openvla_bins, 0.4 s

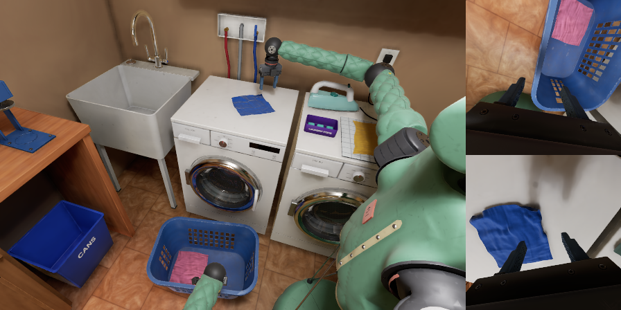R 192 -377 1315, -3 74 68, 95 -19 25, 70. L -68 580 1080, 0 59 81, 12 -80 59, 71. Camera 1549, 3 -74 -68

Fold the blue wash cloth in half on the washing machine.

111 122 136 130 76 80 113 128 128 128 128 128 128 165
